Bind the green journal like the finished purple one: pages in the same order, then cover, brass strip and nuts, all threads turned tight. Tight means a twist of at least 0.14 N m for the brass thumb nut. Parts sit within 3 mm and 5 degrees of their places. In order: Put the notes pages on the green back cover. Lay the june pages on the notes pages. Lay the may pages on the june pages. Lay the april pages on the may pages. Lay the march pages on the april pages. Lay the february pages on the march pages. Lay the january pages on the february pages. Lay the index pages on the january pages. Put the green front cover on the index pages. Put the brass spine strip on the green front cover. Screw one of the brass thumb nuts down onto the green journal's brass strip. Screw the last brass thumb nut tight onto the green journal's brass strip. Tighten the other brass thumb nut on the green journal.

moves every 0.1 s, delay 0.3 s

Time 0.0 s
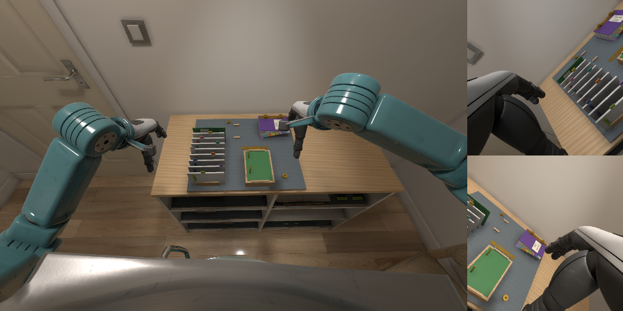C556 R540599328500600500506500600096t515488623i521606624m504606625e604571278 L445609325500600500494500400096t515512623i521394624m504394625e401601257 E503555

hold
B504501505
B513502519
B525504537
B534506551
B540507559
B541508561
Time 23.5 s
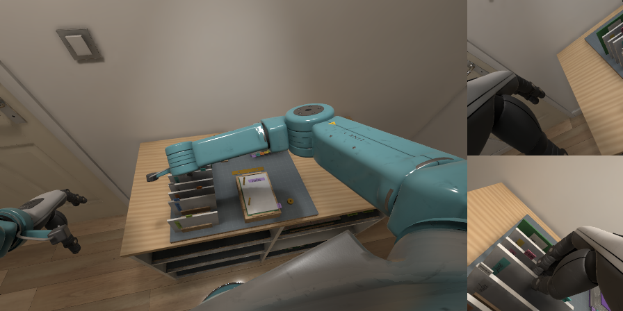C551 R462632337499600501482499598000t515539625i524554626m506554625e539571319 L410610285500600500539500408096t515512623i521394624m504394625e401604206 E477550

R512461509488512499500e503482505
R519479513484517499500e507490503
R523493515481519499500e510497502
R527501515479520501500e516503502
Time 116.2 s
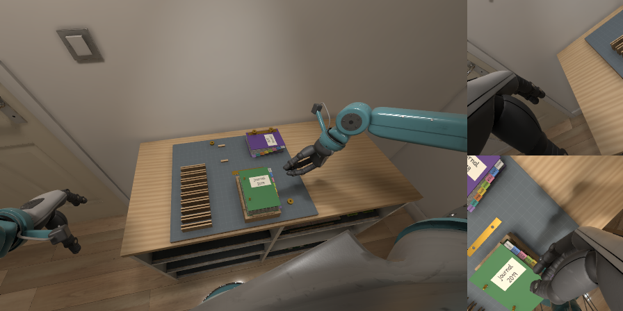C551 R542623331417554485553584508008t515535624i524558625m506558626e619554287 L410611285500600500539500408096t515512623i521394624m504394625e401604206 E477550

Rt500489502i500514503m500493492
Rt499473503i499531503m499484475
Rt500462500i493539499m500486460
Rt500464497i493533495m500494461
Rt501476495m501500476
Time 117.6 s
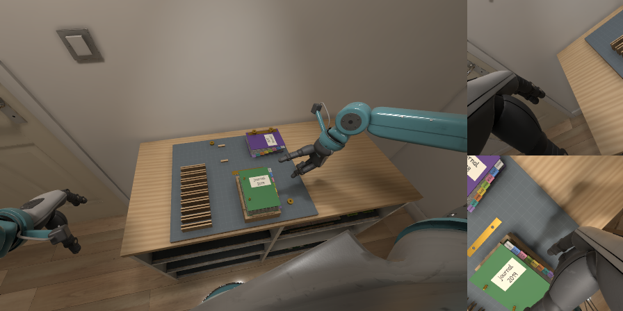C551 R542623331417553485553585508072t515487623i516606624m506543574e619554287 L410611285500600500539500408096t515512623i521394624m504394625e401604206 E477550

R490499510503473492500t500503498i500489495
R488499511504470491500t500502497i500495498e472526523
R487499511506468492500t500501501i500498501
R487499511507468493500t500506500i500496502m500500498
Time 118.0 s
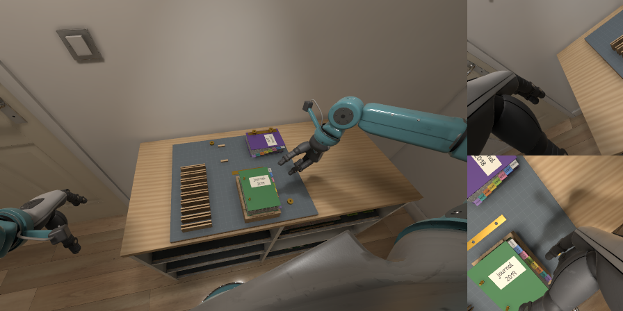C551 R540622333426559468554580524047t515506622i515592625m506544574e612565293 L410611285500600500539500408096t515512623i521394624m504394625e401604206 E477550

R487500510508468493500t500500499i500499497m500500501
R487500509509468494500i500502497m500500501
R487501508509468495500t498497499i500502497m500500501
R487501508510468497500
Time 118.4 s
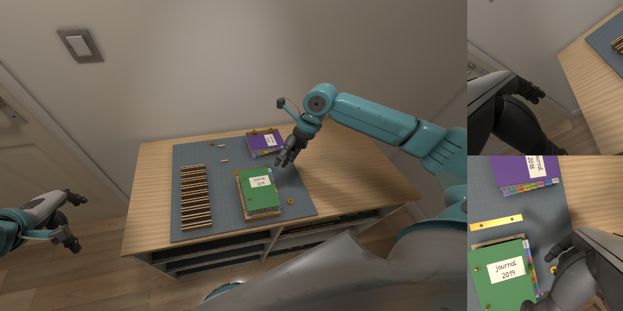C551 R536623336451569447547572551043t515507622i515588625m506544574e603571300 L410611285500600500539500408096t515512623i521394624m504394625e401604206 E477550

R487501508510468498500t498500500
R487501507510468499500
R488502507511468500500
R488502507511468502500t501500500
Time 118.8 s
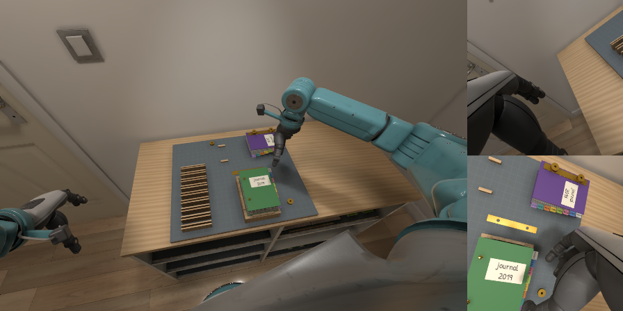C551 R532623340484579441520561577044t514507620i515588621m506544574e594574306 L410611285500600500539500408096t515512623i521394624m504394625e401604206 E477550

R489502507510468503500t502500500
R490503506509468504500
R490503506509468505500
R490503506509468506500
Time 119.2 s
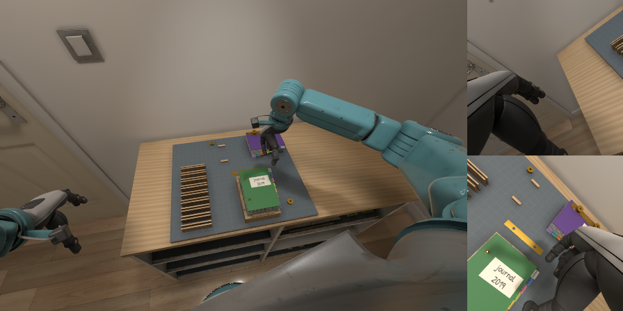C551 R528624343510588454480547586043t513507620i515587621m506544574e591574308 L410611285500600500539500408096t515512623i521394624m504394625e401604206 E477550

R491503506508468507500
R491504506506468508500
R491505506505468509500e504497499
R492505507505468510500
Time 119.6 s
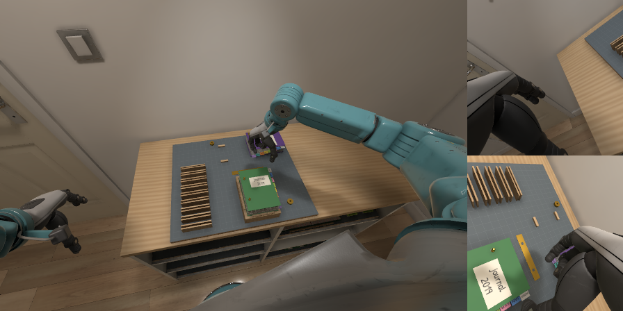C551 R524626347522594474439534572043t515507620i515587621m506544574e592574308 L410611285500600500539500408096t515512623i521394624m504394625e401604206 E477550

R492505508504468510500
R492505508503468510500
R492508508502469511500
R494520507500472509500
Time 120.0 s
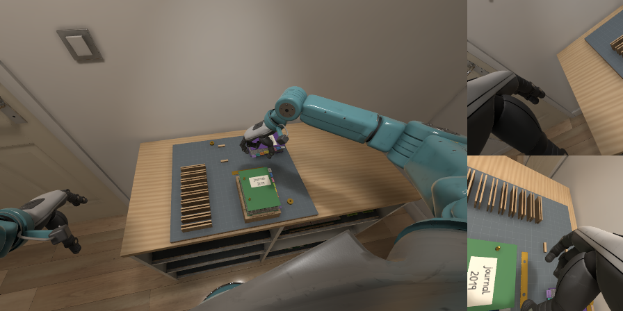C551 R519628351516599494407517531043t515507620i515587621m506544574e593574307 L410611285500600500539500408096t515512623i521394624m504394625e401604206 E477550

R495534505500478507500
R497546503500487504500
R499552500
R500545499
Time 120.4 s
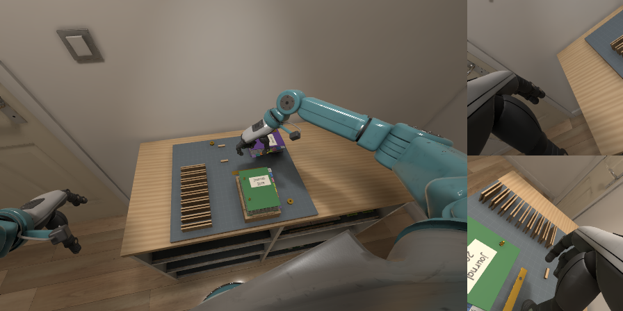C551 R516633354504600499400504494043t515507620i515587621m506544574e587577309 L410611285500600500539500408096t515512623i521394624m504394625e401604206 E477550

R501533499
R501519501
R500509500
R500503500
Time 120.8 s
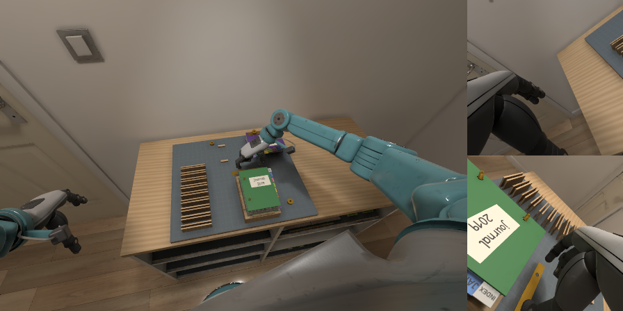C551 R515652354500600499402500482043t515507620i515587621m506544574e578585308 L410611285500600500539500408096t515512623i521394624m504394625e401604206 E477550

R500502500
hold
hold
hold
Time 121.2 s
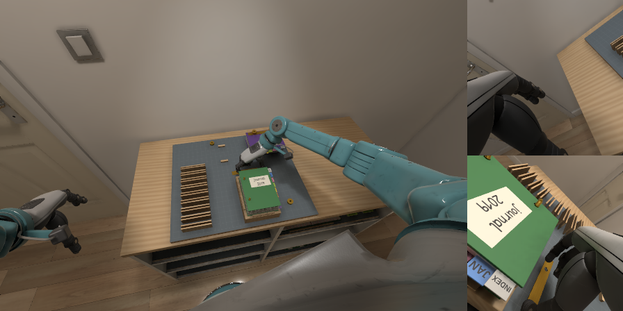C551 R515658354500600499402500482043t515507620i515587621m506544574e576587307 L410611285500600500539500408096t515512623i521394624m504394625e401604206 E477550

R499506500501500500500
R499513499501499501500
R499514499
R500510500
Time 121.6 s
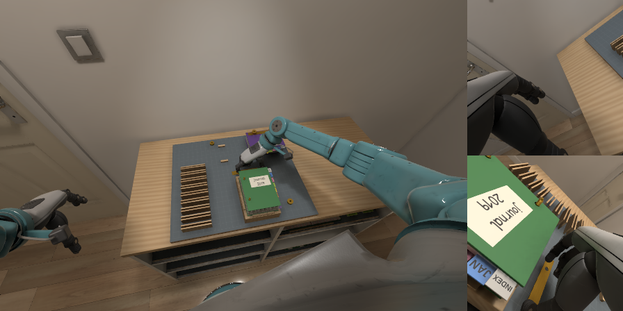C551 R515659355500600500402500482043t515507620i515587621m506544574e575588307 L410611285500600500539500408096t515512623i521394624m504394625e401604206 E477550

R499506505
R498504511t499500500
R497504515
R497504517t497499500
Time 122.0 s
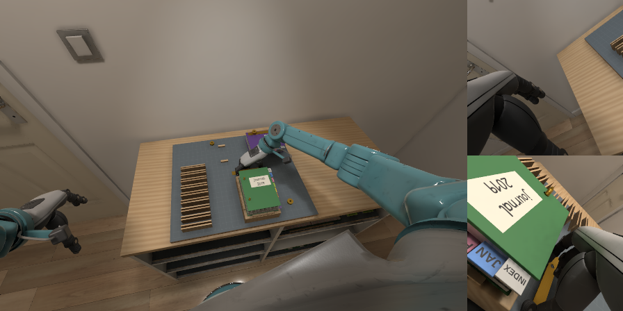C551 R515663355499600500402499482043t516507620i515587621m506544574e573589307 L410611285500600500539500408096t515512623i521394624m504394625e401604206 E477550

R498503517
R499503515t494499500
R499501509t493499500
R500499502t492500500
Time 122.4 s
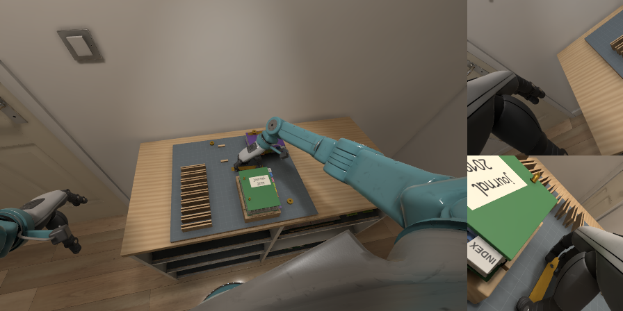C551 R513663361500600500402500482044t522507620i515587621m506544574e565588310 L410611285500600500539500408096t515512623i521394624m504394625e401604206 E477550

R501493500t491500500
R501489500t496501500
R500492500t500501500
R499497500t503501500
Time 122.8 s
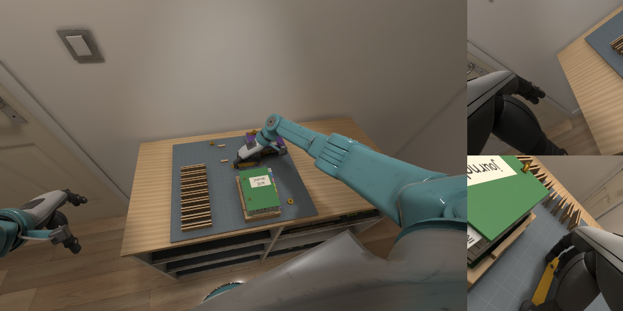C551 R513662363500600500402500482045t514506620i515587621m506544574e561586311 L410611285500600500539500408096t515512623i521394624m504394625e401604206 E477550

hold
hold
R501499501500508500500t501502498i500497496
R501498501500517500500t501508489i501492487
R501498501500522500500t501512487i501488487e529503491
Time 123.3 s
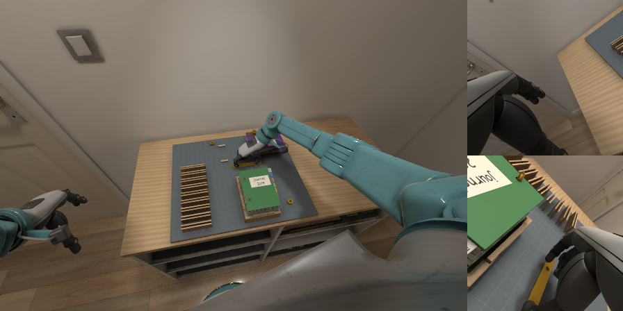C551 R513660363499600500402499482044t515507620i515587621m506544574e563586311 L410611285500600500539500408096t515512623i521394624m504394625e401604206 E477550

R500499502500524500500t501511490i501489492
R500500502500525500500t501510495i501490497
R500500502500525500500t501505499i501495500
R501500501500524500500i500496500
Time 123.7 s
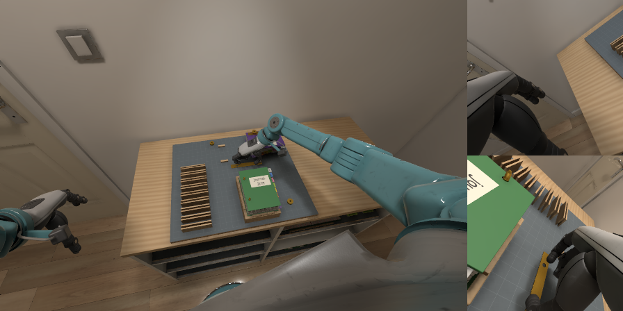C551 R513659364500600500400500502032t516514611i516578610m506544574e571587309 L410611285500600500539500408096t515512623i521394624m504394625e401604206 E477550

R501500502500524501500
R500500502500525501500
R500500501500525500500t500502500
R500500501500525500500t500501499i501498499m500500499
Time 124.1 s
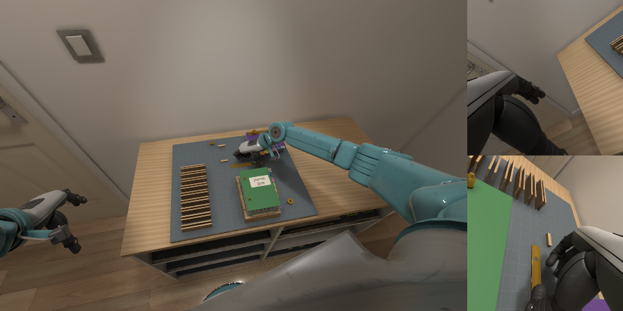C551 R513659365501600500407500538019t517523607i517570608m506544574e579587306 L410611285500600500539500408096t515512623i521394624m504394625e401604206 E477550

R500500502500525500500i500500499m499500500
R500500503500525500500i500499499m499500500
R500500503500525500500t500501500i499501500m500500501
R501501502500525500500
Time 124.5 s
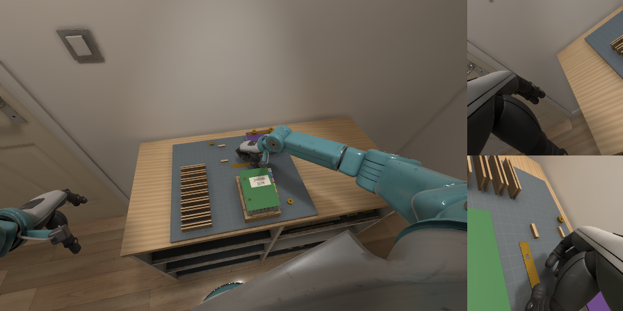C551 R514659365500600500427500568017t517524607i517568608m506544574e582589302 L410611285500600500539500408096t515512623i521394624m504394625e401604206 E477550

R501502502500525500500
R500503502500523500500
R500504502500520500500
R500505501500512499500
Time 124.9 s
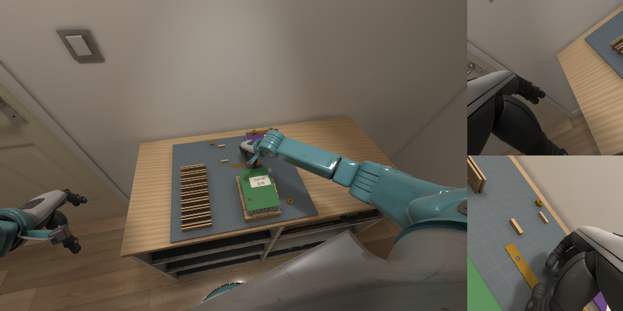C551 R514659366500600500457500590016t517525606i517568607m506543574e579595298 L410611285500600500539500408096t515512623i521394624m504394625e401604206 E477550

R500505500
hold
R500502500
hold
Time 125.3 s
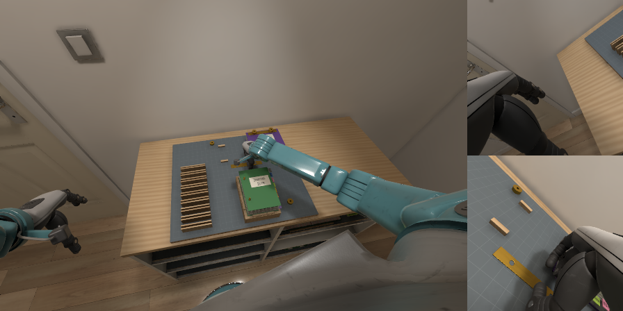C551 R514661367500600499483501599016t517525606i517569607m506543575e573599296 L410611285500600500539500408096t515512623i521394624m504394625e401604206 E477550

hold
hold
R500507499500500501500
R500513499
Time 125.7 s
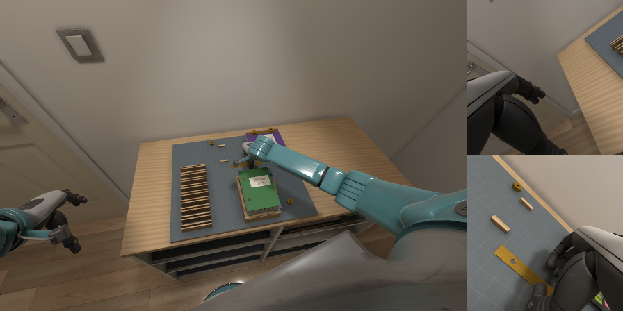C551 R514662367501600499484501599016t517525606i517569607m506543575e572600296 L410611285500600500539500408096t515512623i521394624m504394625e401604206 E477550

R500514499
R500510499
R501506500
hold
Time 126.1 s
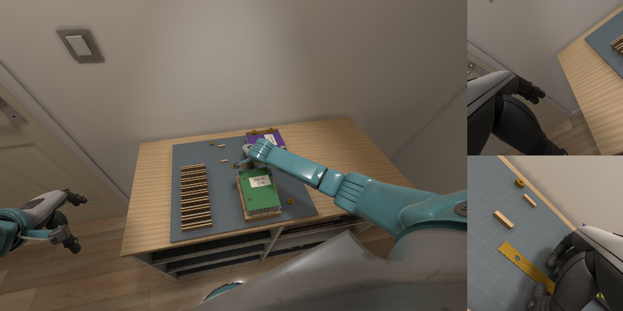C551 R514666367500600499484501599016t517525606i517569607m506543575e571601295 L410611285500600500539500408096t515512623i521394624m504394625e401604206 E477550

R500502500i500500501
R500502500500500500500
Rt500502500i500498501
Rt500505500i500496501
Rt501505500
Ri501496501
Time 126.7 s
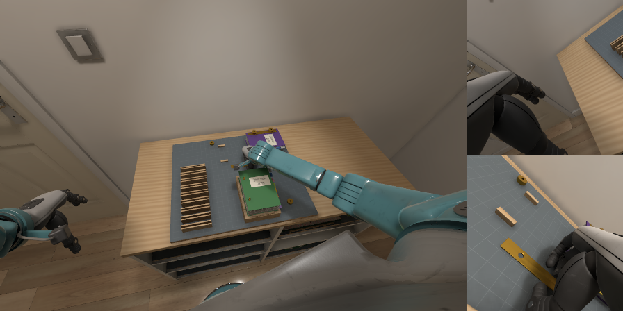C551 R514667367499600500484500599016t517525606i517568607m506543575e571601295 L410611285500600500539500408096t515512623i521394624m504394625e401604206 E477550

Ri500495500
Rt500501500
Rt500502500i501495500
Rt500503500
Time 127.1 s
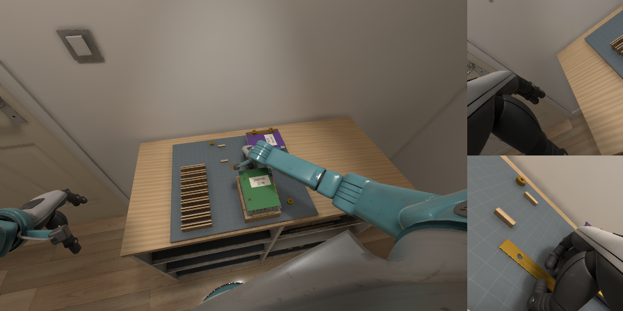C551 R514667367499600500484500599010t518530606i518565608m506543575e571601295 L410611285500600500539500408096t515512623i521394624m504394625e401604206 E477550

Ri501496500
Rt500503500i500496500
Rt500499500i500499500m500500499
Rt500503498i500496498m500500498
Rt501506496i501493496m500500497
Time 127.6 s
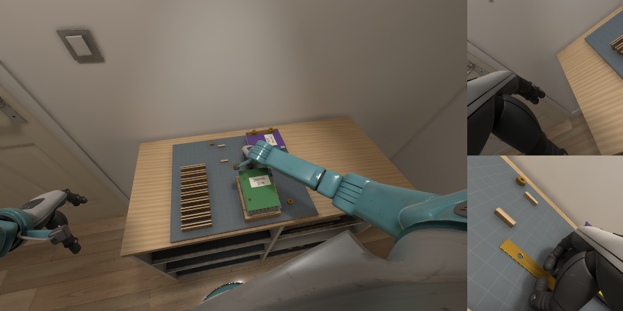C551 R514667367499600500484500599005t518532607i518561608m506543575e571601295 L410611285500600500539500408096t515512623i521394624m504394625e401604206 E477550

Rt501507496i501492496m500500497
R501502498t501508497m500500497
R501500498m500500497
R501497499m500500497
R500493500t500508496m500500497
R500488500e506495504
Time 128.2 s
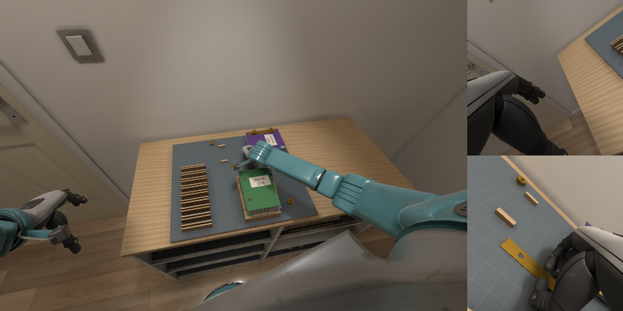C551 R514667367499600500484500599005t518532606i518561607m506544571e571601295 L410611285500600500539500408096t515512623i521394624m504394625e401604206 E477550

R500477500m500500497
R499466499500498500500
R499461492500490500500m500500497
R498461483500481500500
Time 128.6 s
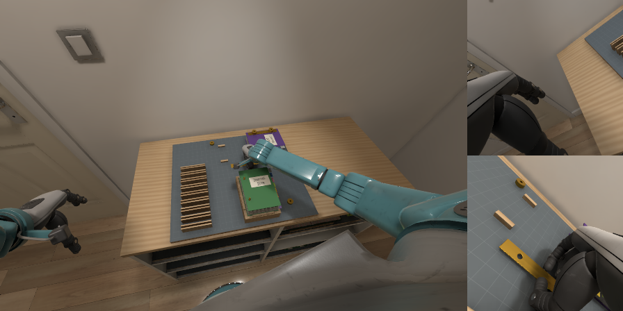C551 R514663366500600500484500599005t518532607i518561607m506544567e573599296 L410611285500600500539500408096t515512623i521394624m504394625e401604206 E477550

R498466477500474500500
R498474475500471500500m500501498
R497480474499471500500
R497484474499471500500
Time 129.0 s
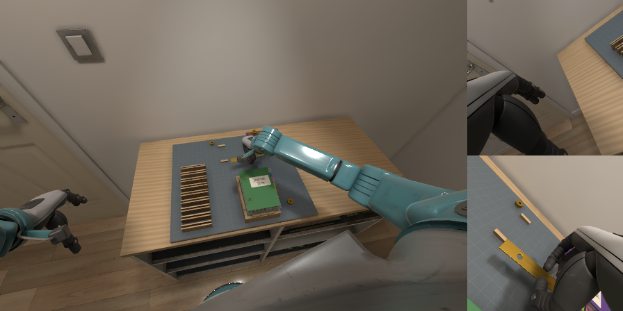C551 R513648363500600500470500595005t518532607i518561607m506544564e581595297 L410611285500600500539500408096t515512623i521394624m504394625e401604206 E477550

R498490474500471500500
R498496475500471501500
R497499475499470501500
R497499475499471500500
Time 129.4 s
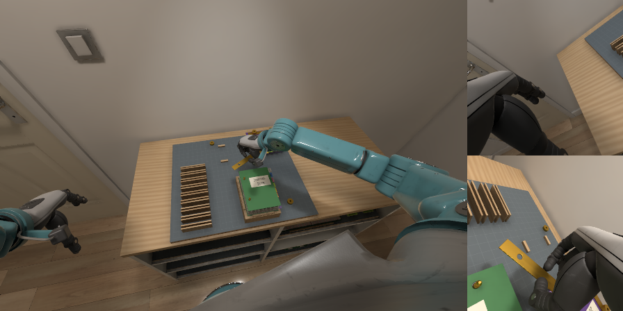C551 R512639352500600500433500574006t518532607i518561607m506545563e592587298 L410611285500600500539500408096t515512623i521394624m504394625e401604206 E477550

R497500474500471500500
R497500474500471500500
R497500475500471500500
R497500476499473500500
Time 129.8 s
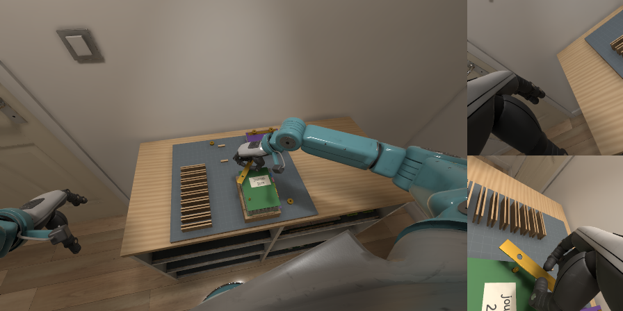C551 R511638339500600500406500534006t518532607i518561607m506545562e597580299 L410611285500600500539500408096t515512623i521394624m504394625e401604206 E477550

R498501480499477500500
R499500486500483500500
R499502492500491500500
R500504497
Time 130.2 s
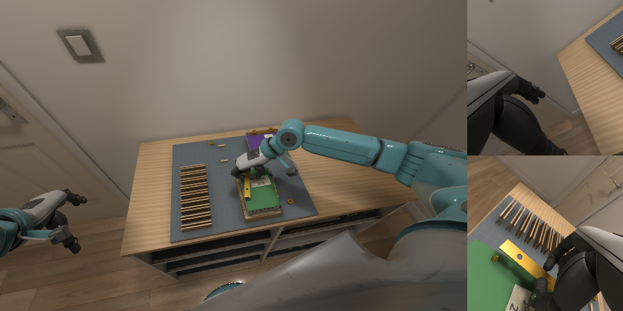C551 R510638330500600500400500498006t518532607i518561607m506545562e597579300 L410611285500600500539500408096t515512623i521394624m504394625e401604206 E477550

hold
R500502500
hold
hold
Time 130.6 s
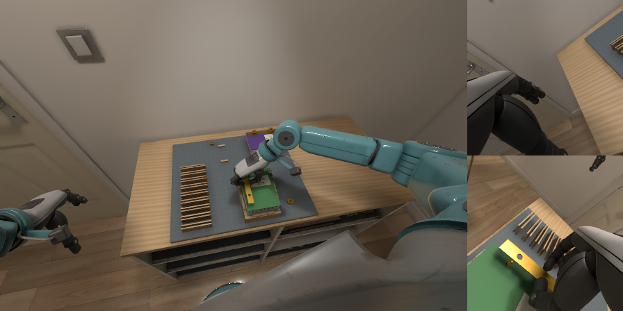C551 R510638326499600500402499482006t518532607i518561607m506545562e596580301 L410611285500600500539500408096t515512623i521394624m504394625e401604206 E477550

hold
R500504500499499496500
R500508499497498493500
R499508499
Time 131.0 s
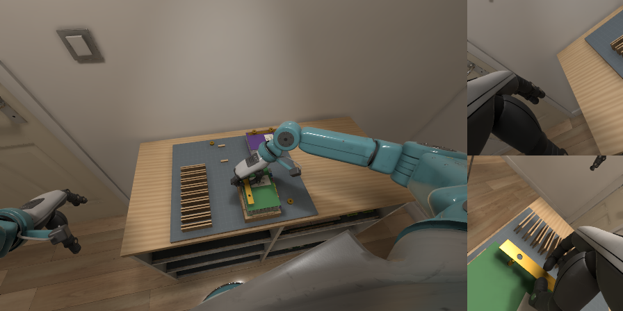C551 R510639326499600500402499482006t518532607i518561607m506545562e595580301 L410611285500600500539500408096t515512623i521394624m504394625e401604206 E477550

R500507500
R501506499
R500506500
R499506500
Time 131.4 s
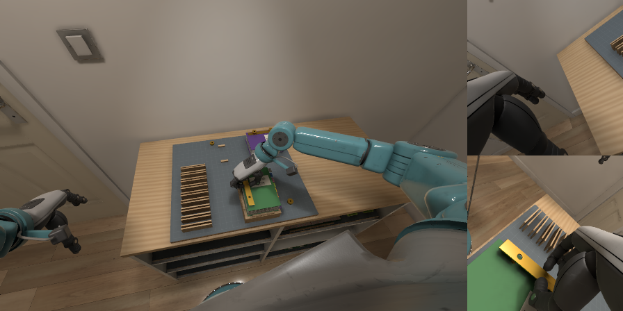C551 R510642326506600497402505481006t518532607i518561607m506545562e593581302 L410611285500600500539500408096t515512623i521394624m504394625e401604206 E477550

R500505500
R500503500
hold
hold
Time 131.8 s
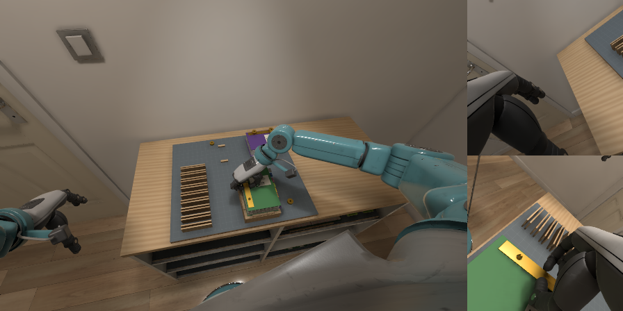C551 R510645325506600497402505480006t518532607i518561607m506545562e592583302 L410611285500600500539500408096t515512623i521394624m504394625e401604206 E477550

hold
Rt500505498i501496499
Rt499500500i500499500
Rt500499500i500501500
Rt500498500i500502499
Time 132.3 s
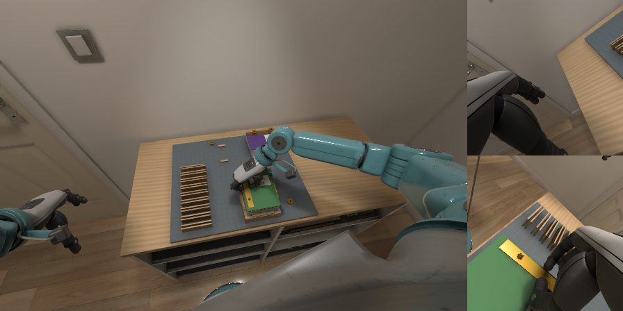C551 R510645325506600497402505481006t518532607i518561607m506545562e592583302 L410611285500600500539500408096t515512623i521394624m504394625e401604206 E477550

Rt500497500i499503500
Rt500494500i499507500m500499504
Rm500499506
Rm500501507
